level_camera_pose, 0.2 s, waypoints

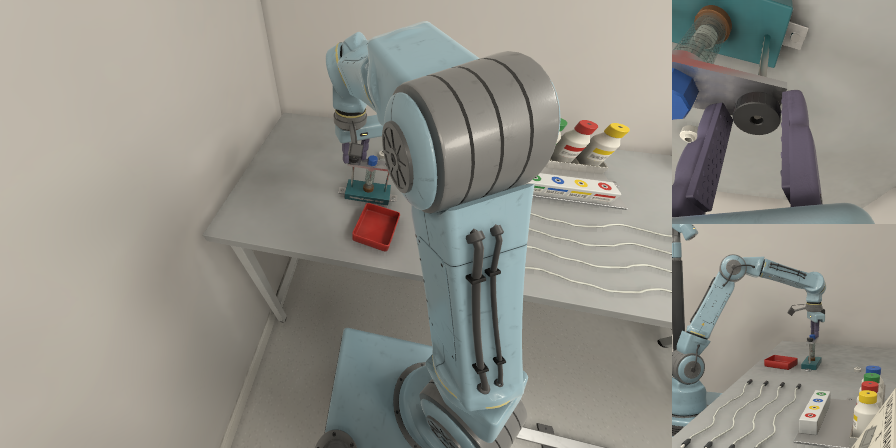R 29 366 484, 0 100 0, -95 0 -30, 33. Camera 490, 0 79 61, 100 0 0
R507592371500600500405500470033

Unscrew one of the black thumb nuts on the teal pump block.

R507592373500600500402500519033
